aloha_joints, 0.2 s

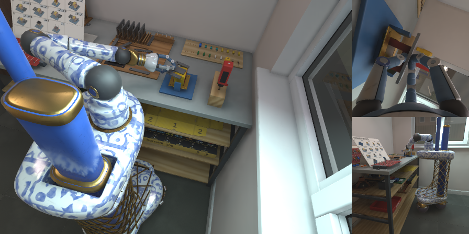R joints -75 89 -66 133 4 8 116, 449 -154 959, 36 -89 -28, -9 -33 94, 2, tips 0 -13 146, 7 4 145, -3 5 145. Torso joints 584. Base. Camera -395 -291 1628, 62 6 -78, 22 -97 10
[-1.314, 1.548, -1.160, 2.328, 0.063, 0.133, 2.028, 0.01, 0.000, -0.013, 0.146, 0.007, 0.004, 0.145, -0.003, 0.005, 0.145, 0.584, 0.000, 0.000, 0.000]

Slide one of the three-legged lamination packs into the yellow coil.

[-1.308, 1.542, -1.157, 2.328, 0.063, 0.127, 2.026, 0.19, 0.000, 0.011, 0.130, -0.021, -0.012, 0.121, 0.023, -0.014, 0.120, 0.584, 0.000, 0.000, 0.000]
